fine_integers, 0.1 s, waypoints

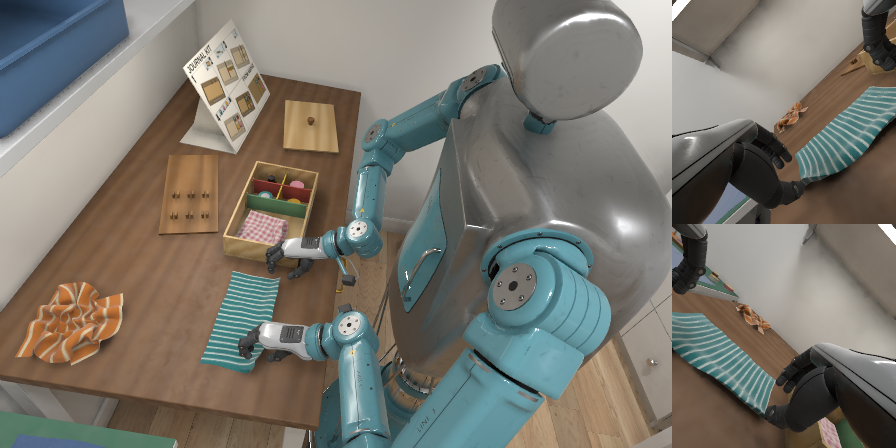R 384 -82 61, 37 1 -93, 93 2 37, 30, tips 15 24 124, 21 70 126, 4 69 125. L 379 131 62, 37 1 -93, -93 -3 -37, 30, tips 15 -25 124, 21 -69 125, 4 -70 125. Base. Camera 286 539 853, -1 -72 -70, -98 -13 14
38409,-8156,6132,19959,20395,3885,3030,1472,2417,12444,2088,6953,12571,419,6942,12528,37885,13115,6187,-20457,19805,-3786,2979,1500,-2462,12410,2086,-6920,12540,405,-6961,12486,0,0,0

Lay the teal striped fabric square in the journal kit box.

39185,-7948,8236,20926,21560,2026,3299,1472,2216,12444,2088,7155,12571,419,7144,12528,39035,12980,8327,-21504,20968,-2033,3373,1500,-2161,12410,2086,-7221,12540,405,-7263,12486,-2,40,0
